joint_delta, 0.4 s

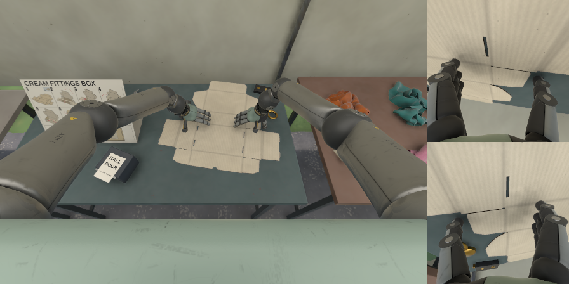R joints 57 17 -74 38 -54 -17 16, 674 -185 829, 20 12 -97, 13 98 14, 126, tips 0 -75 145, 23 74 147, 0 74 147, -23 74 147. L joints 63 12 -101 41 -32 -4 17, 714 96 827, 38 -23 -90, 22 96 -15, 126, tips 0 76 145, 23 -74 147, 0 -74 147, -23 -74 147. Torso joints 902. Base. Head 0 60. Camera 123 0 1612, 50 0 -87, 0 -100 0

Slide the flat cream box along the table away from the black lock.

R497502502506501495506500t500500500i500500500m500500500r500500500 L499504501510501494502500t500500500 B500500500
